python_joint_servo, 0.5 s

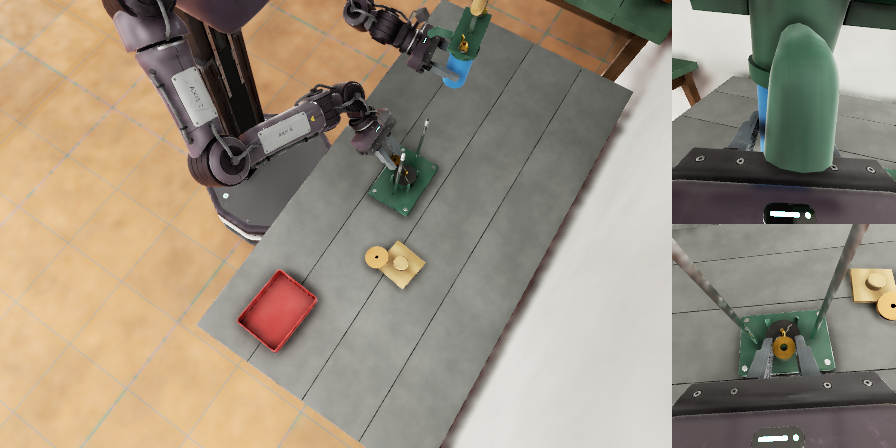R joints 45 25 -100 94 11 -69 88, 487 -4 870, 70 1 -71, 1 -100 0, 27. L joints 0 47 -60 104 62 -24 36, 496 269 944, 95 18 -25, 19 -98 0, 57. Torso joints 854. Base. Camera 697 -558 1974, -20 28 -94, 83 56 -1
right.servo_j([0.787, 0.435, -1.741, 1.647, 0.199, -1.204, 1.537])
right.gripper.move(0.027)
left.servo_j([-0.006, 0.825, -1.047, 1.810, 1.075, -0.422, 0.635])
left.gripper.move(0.057)
torso.move(0.854)
base.move(0.000, 0.000, 0.000)

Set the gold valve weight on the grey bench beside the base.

right.servo_j([0.860, 0.679, -1.907, 1.783, 0.309, -1.089, 1.557])
right.gripper.move(0.001)
left.servo_j([-0.007, 0.827, -1.046, 1.817, 1.082, -0.419, 0.628])
left.gripper.move(0.040)
